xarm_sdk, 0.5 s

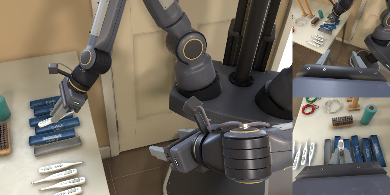R 402 -517 72, 40 -51 -76, -79 -61 0, 17. L 510 -131 213, -45 -65 -61, -82 57 0, 70. Camera 939 -31 721, -71 -25 -65, -33 94 -1
right.set_servo_cartesian([401.8, -517.4, 72.4, 179.8, -40.6, -51.9])
right.set_gripper_position(128)
left.set_servo_cartesian([509.5, -130.8, 213.3, 179.7, -52.2, -124.7])
left.set_gripper_position(542)

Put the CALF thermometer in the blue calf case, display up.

right.set_servo_cartesian([391.9, -541.0, 56.9, 179.8, -40.6, -52.4])
right.set_gripper_position(75)
left.set_servo_cartesian([509.6, -130.8, 213.2, 179.7, -52.2, -124.8])
